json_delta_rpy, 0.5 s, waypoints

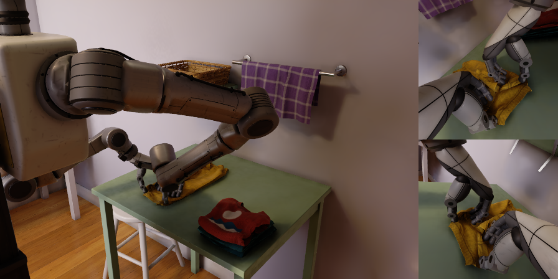R 465 -8 19, -3 10 -99, 92 40 1, 33, tips 14 25 134, 25 74 135, 7 75 135, -11 75 131. L 467 82 19, -4 -9 -100, -89 45 0, 32, tips 15 -27 134, 25 -75 135, 7 -75 134, -11 -76 131. Base. Camera -284 -814 662, 72 59 -36, 64 -77 0

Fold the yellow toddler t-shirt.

{"right": {"position": {"x": 5.5, "y": 0.5, "z": -2.8}, "rotation": {"roll": 0.0, "pitch": 0.1, "yaw": 0.0}, "grip": 0.16, "thumb": {"thumb_x": 1.6, "thumb_y": 8.8, "thumb_z": 0.2}, "index": {"index_x": 0.1, "index_y": -10.3, "index_z": 0.1}, "middle": {"middle_x": 0.1, "middle_y": -8.0, "middle_z": 0.2}, "ring": {"ring_x": 0.0, "ring_y": -9.4, "ring_z": 0.1}}, "left": {"position": {"x": 4.3, "y": -0.5, "z": -2.7}, "rotation": {"roll": 0.1, "pitch": 0.6, "yaw": 0.0}, "grip": 0.17, "thumb": {"thumb_x": 1.6, "thumb_y": -7.5, "thumb_z": 0.0}, "index": {"index_x": 0.0, "index_y": 7.5, "index_z": 0.0}, "middle": {"middle_x": 0.1, "middle_y": 7.4, "middle_z": 0.2}, "ring": {"ring_x": 0.1, "ring_y": 8.5, "ring_z": 0.0}}, "base": {"forward": 0.2, "left": 0.0, "turn_left": 0.0}}
